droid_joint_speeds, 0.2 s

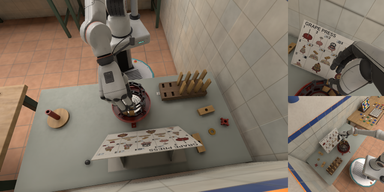R joints 23 12 110 32 28 -38, 662 -144 259, 10 24 -96, 95 -31 2, 25, tips 21 43 176, 34 89 178, 9 89 178, -14 57 90, -31 55 81. Torso joints 501. Base. Camera 945 -193 806, -44 19 -88, 39 92 0

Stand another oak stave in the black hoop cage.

[-0.29, -0.30, 0.11, -1.00, -0.14, 1.56, 0.82, 0.000, 0.000, 0.000, 0.000, 0.000, 0.000, 0.000, 0.000, 0.000, 0.001, 0.002, 0.006, 0.003, -0.001, 0.012, 0.000, 0.000, 0.000, 0.00]
